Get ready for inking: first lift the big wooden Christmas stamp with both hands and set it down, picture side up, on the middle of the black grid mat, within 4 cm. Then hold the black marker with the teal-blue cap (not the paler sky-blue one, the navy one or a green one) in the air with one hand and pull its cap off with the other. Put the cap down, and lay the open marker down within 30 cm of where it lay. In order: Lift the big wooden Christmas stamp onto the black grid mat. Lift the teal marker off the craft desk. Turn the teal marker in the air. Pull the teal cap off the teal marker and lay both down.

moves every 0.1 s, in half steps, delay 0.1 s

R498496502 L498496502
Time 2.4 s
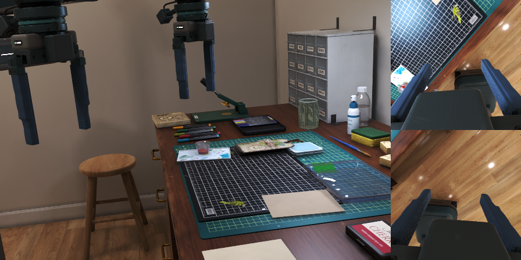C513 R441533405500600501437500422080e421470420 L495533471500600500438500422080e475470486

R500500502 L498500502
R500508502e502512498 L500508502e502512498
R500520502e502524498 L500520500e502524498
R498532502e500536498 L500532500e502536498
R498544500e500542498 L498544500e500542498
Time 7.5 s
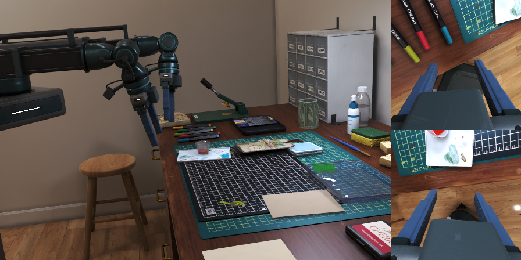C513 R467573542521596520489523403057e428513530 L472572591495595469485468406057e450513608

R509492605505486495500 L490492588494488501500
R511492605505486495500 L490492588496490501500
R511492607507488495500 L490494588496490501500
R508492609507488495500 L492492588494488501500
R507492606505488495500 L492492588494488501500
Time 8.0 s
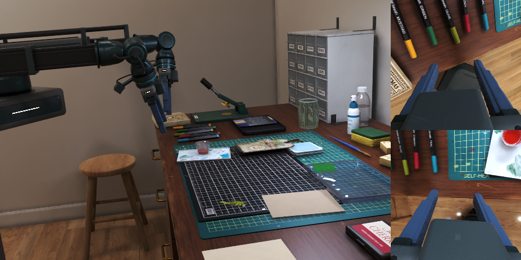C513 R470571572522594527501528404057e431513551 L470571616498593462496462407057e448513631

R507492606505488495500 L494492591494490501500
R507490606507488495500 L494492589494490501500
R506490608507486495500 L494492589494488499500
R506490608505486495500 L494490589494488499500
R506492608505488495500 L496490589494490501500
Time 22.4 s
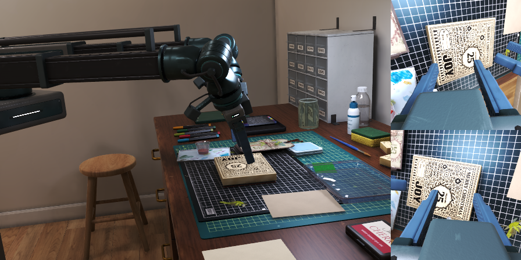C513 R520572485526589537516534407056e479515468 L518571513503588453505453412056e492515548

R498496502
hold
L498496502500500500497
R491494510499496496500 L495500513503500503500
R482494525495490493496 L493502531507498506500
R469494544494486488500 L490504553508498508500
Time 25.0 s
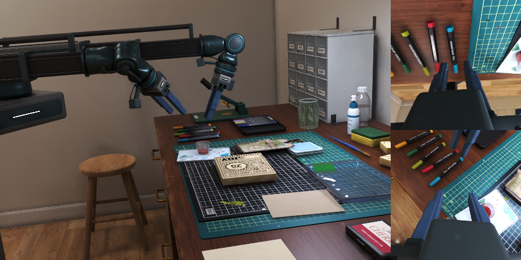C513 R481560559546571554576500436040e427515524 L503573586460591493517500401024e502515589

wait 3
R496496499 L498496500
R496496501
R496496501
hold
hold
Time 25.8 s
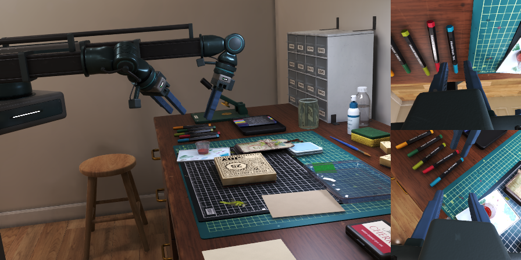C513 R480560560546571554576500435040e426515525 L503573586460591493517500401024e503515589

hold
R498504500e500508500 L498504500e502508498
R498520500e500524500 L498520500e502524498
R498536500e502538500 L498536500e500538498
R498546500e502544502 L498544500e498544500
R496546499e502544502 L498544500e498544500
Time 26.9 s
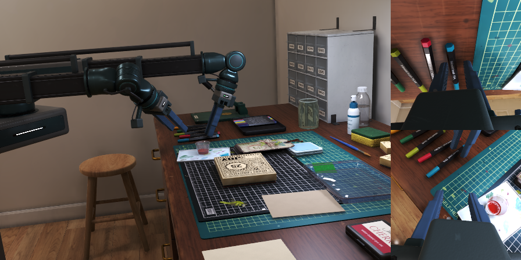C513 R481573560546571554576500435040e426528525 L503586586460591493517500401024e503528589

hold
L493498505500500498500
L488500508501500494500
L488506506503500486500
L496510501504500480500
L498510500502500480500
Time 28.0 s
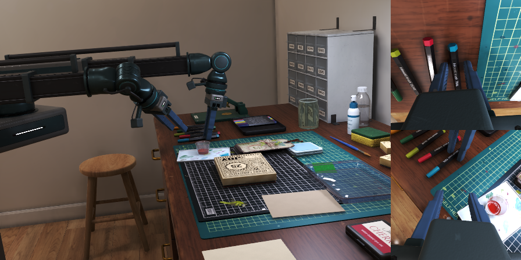C513 R481573560546571554576500435040e427528525 L501590587476597496517500401024e491528588

hold
hold
hold
hold
hold
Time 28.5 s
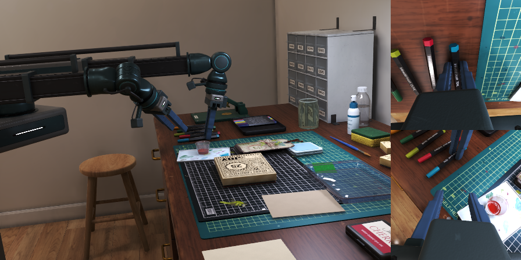C513 R481573560546571554576500435040e426528525 L501590587476597496517500401012e491528588

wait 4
R498486500e500490500 L498486500e500490500
R498470500e500474500 L498470500e500474500
R496454499e498462500 L498452500e502462500
R496444499e497456497 L498444502e504456501
R498444500e497456497 L498442502e504456501
R498452500e502456500 L498450500e500456500
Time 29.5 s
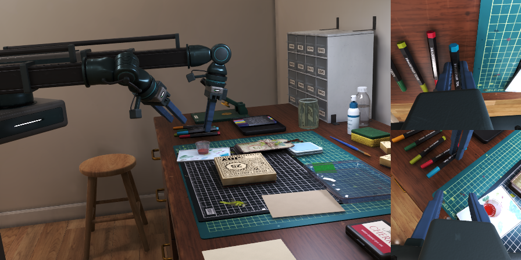C513 R480564560546570555576500435040e426518524 L501581587475597496517500401012e492518588

R498466502e503466503 L498462500e496466499
R498482502
hold
hold
hold
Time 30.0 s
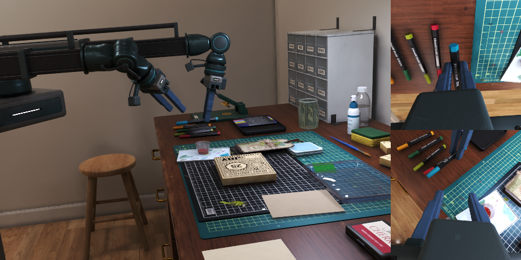C513 R481559560546571554576500436040e426514525 L501575587476597496517500401012e491514588

R496506499495500505500 L498496500500490500500
R497518497488500509500 L498496500500480500500
R498526500485500513500 L498496500500472500500
R498528502482500514500 L497496497500466500500
R498530500480500516500 L497496497500464500500
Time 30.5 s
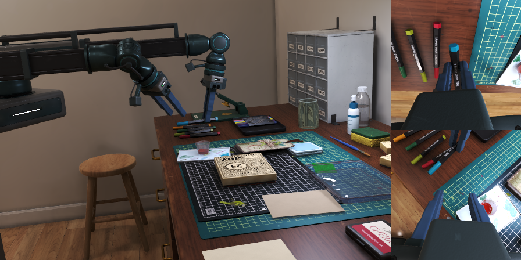C513 R480563559540578548576500435040e431514529 L501575587477597492533500406012e491514591

R498528500480500516500 L498496500500464500500
R499526504480500516500 L498496500500464498500
R504524511480500518500 L498496500500464498500
R511522517480500518500 L498496500500466500500
R515518524480500518500 L498496500500466500500
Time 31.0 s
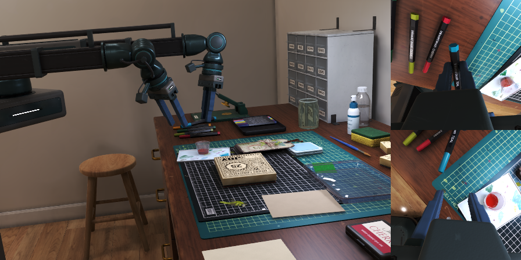C513 R481571561527591532576500435040e441514539 L501575586481597485563500422012e488514594

R521516533480500518500 L498496500500472500500
R525512543482500514500 L498496500500480500500
R525504543490500508500 L498496500500490500500
R521498533495500503500
R510496519
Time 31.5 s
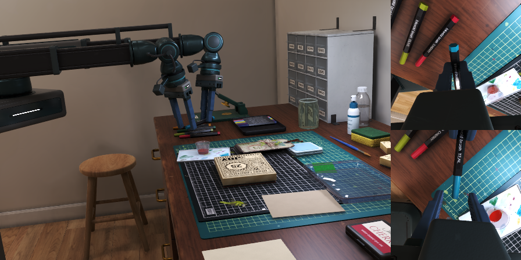C513 R488575571515597518576500435040e454514555 L502575586484597482576500435012e486514595

hold
R498496500
hold
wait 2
R498496498500500500484
R497496495500500500460
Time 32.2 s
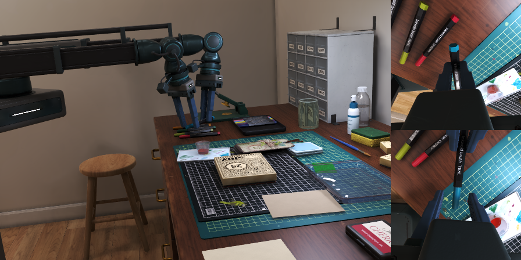C513 R489575572515597517576500436040e455514555 L501575586484597482576500435012e486514595

hold
hold
hold
hold
hold
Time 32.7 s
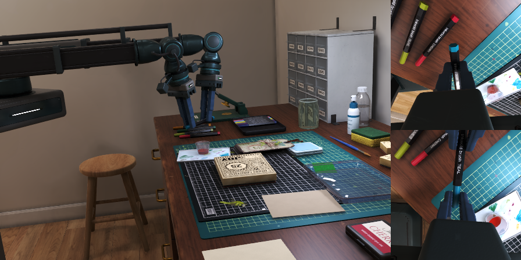C513 R489575572515597517576500436011e455514555 L501575586484597482576500435012e486514595

R496496499
R493496494
R489496487
R482496480500500500500
R477496474
R478496479
R477496476
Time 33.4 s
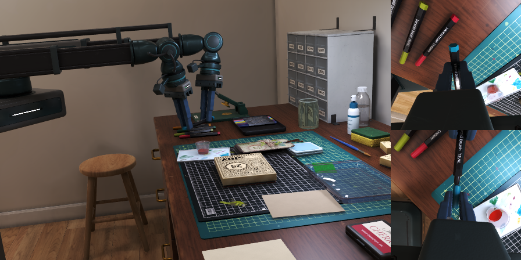C513 R486575568515597518576500435011e451514551 L501575586484597482576500435012e486514595

R474496471
R474496471
R484496482
R493496494
hold
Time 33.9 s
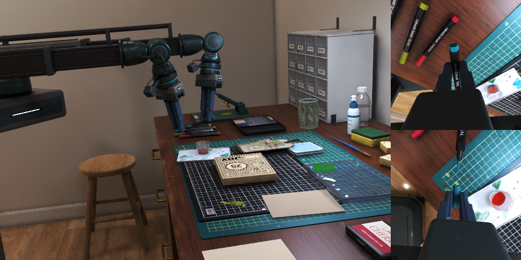C513 R481575562515597518576500435011e446514546 L501575586484597482576500435012e486514595

hold
hold
R503496503 L496496499500508500500
R509496506 L494496499500518500500
R513496507 L494496499500526500500
R515496507502500498500 L495496497500530500500
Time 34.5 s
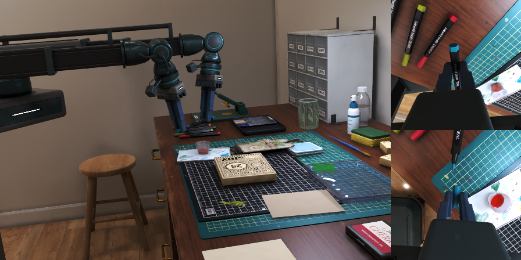C513 R483575563515597518576500436011e448514547 L501575586482597484568500427012e487514594

R515496507 L497496497500530500500
R515496507 L496496499500530500500
R516496510500500498500 L498496502500532500500
R516496510 L498496502500532500500
R516496510502500498500 L500496502500530500500
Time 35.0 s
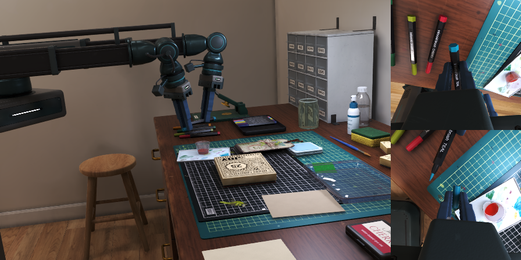C513 R487575565516597518576500436011e452514549 L501575586478597490544500410012e489514591

R514496509 L500496502500530500500
R515496507 L500496500500528498500
R513494507 L500496500500526498500
R509494504 L500494502500520500500
R505496503500500498500 L500496502500514500500
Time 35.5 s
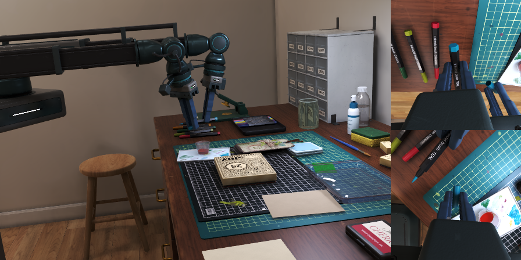C513 R492575567516597520576500436011e456514550 L501575587476597495520500402012e491514588

hold
L498496500500502500500
hold
hold
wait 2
R498506500e502510500 L498506500e500510502
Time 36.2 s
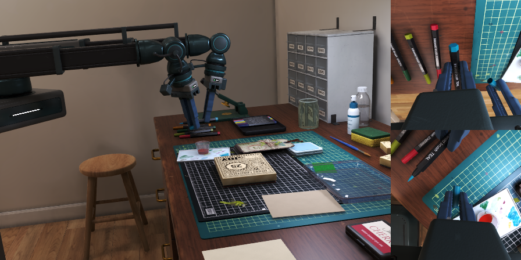C513 R492575568517597520576500436011e456514550 L501575587476597496517500401012e491514588

R498522500e502526500 L498522500e500526502
R498538500e504538501 L498538500e498538502
R498546500e505544503 L498546500e496544501
R498548500e505544503 L498548500e496544501
R498542500e502544500 L496542499e500544500
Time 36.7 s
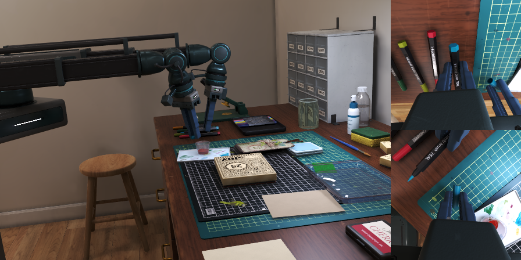C513 R492585568516597519576500436011e457524550 L501585587477597496517500402012e491524588

R498528500e500532500 L496528499e502532500
hold
hold
hold
hold
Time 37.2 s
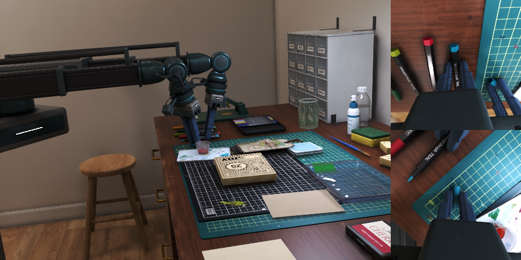C513 R492589568517597520576500436011e457528550 L501589586476597496517500401012e491528588

R498496502500500500513
hold
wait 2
L498496500500500500512
hold
hold
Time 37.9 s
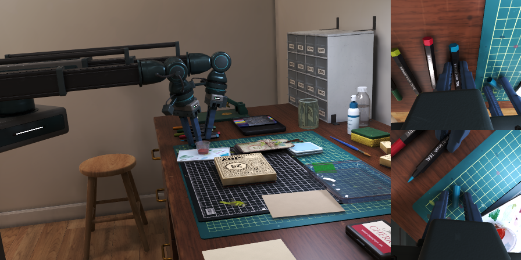C513 R492589568517597520576500436024e457528550 L501589586476597496517500401012e491528588

hold
hold
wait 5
R498492500 L498492502
R498480500e500484500 L498480502e500484502
R498462500e500468498 L498462500e502468500
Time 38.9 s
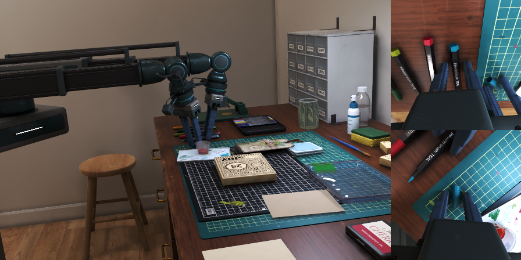C513 R492588568517597520576500436024e457527550 L501589587476597496517500401024e491527588

R498448500e498458498 L498448500e504458501
R498440500e497454495 L498440500e506454501
R498438500e495456495 L498438500e508456502
R498440500e497456497 L498440500e504456501
R498442500e500456500 L498442500e502456500
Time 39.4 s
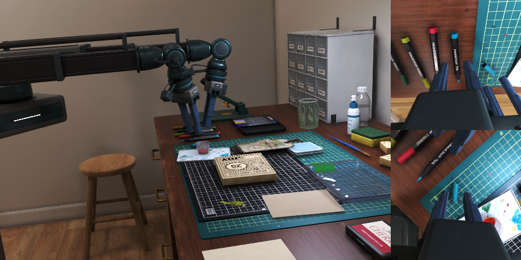C513 R492576568518596521576500435024e456514550 L501577587475597496517500401024e492514588

R498442500e500456500 L498442500e500456500
R498442500e500456500 L498442500e502456500
R496444499e500456500 L498444500e500456502
R496452499e503456503 L498452500e496456501
R498468500e505470505 L498468500e494470501
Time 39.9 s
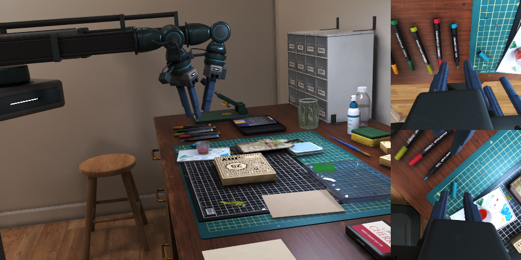C513 R492564568517596520576500436024e456502550 L501564587475597496517500402024e492502588

hold
hold
hold
hold
hold
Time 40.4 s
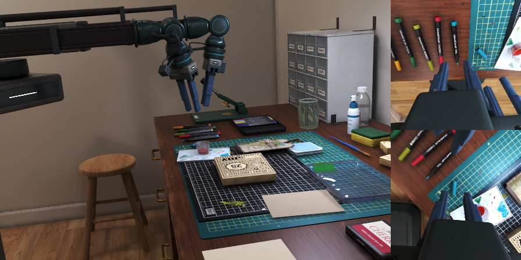C513 R492562568517597520576500436024e457501550 L501562587476597496517500401024e491501588

hold
hold
hold
hold
hold
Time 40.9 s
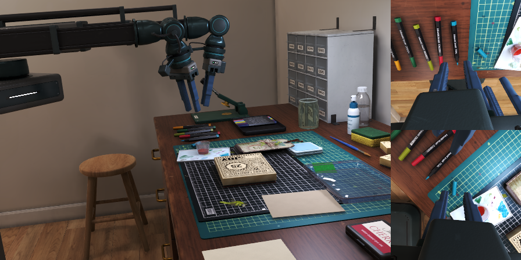C513 R492562568517597520576500436024e457501550 L501562587476597496517500401024e491501588

hold
hold
hold
hold
hold
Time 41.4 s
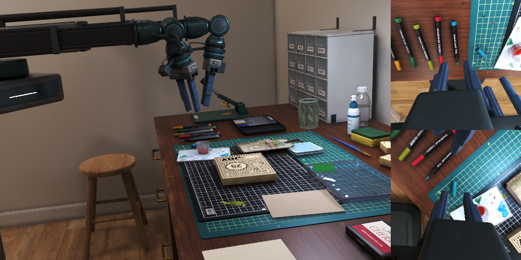C513 R492562568517597520576500436024e457501550 L501562587476597496517500401024e491501588

done
